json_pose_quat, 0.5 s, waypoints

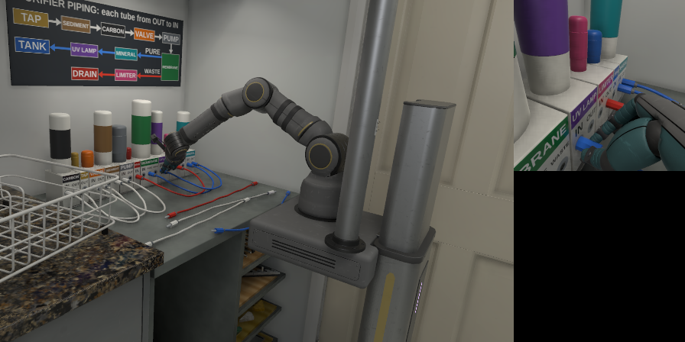R 680 -49 53, 65 4 -76, 7 -100 0, 1, tips 13 32 104, 13 52 106, 5 38 53. Base. Camera -292 973 447, 49 -84 -26, -85 -52 9
{"arm": {"position": [0.680, -0.049, 0.053], "rotation": [0.010, -0.938, -0.033, -0.346], "gripper": 0.001, "thumb": [0.013, 0.032, 0.104], "index": [0.013, 0.052, 0.106], "middle": [0.005, 0.038, 0.053]}, "base": [0.000, 0.000, 0.000]}

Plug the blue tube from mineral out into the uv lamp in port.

{"arm": {"position": [0.679, -0.052, 0.056], "rotation": [0.010, -0.937, -0.035, -0.346], "gripper": 0.004, "thumb": [0.013, 0.028, 0.105], "index": [0.012, 0.054, 0.106]}}
